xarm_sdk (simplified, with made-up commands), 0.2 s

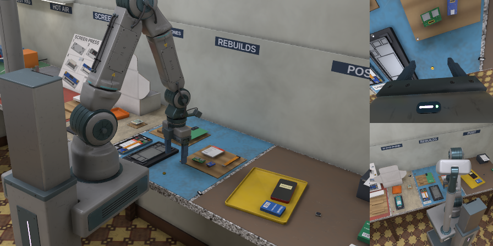R 342 -115 62, 0 0 -100, -34 -94 0, 84. Base. Camera -773 -832 771, 78 48 -40, 54 -84 3
arm.set_servo_cartesian([342.0, -114.7, 62.3, -179.9, -0.2, -19.6])
arm.set_gripper_position(645)
base.move(0.0, 0.0, 0.0)

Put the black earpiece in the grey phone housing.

arm.set_servo_cartesian([316.8, -169.7, 62.2, -180.2, 0.2, -24.8])
base.move(-0.1, 0.0, 0.0)
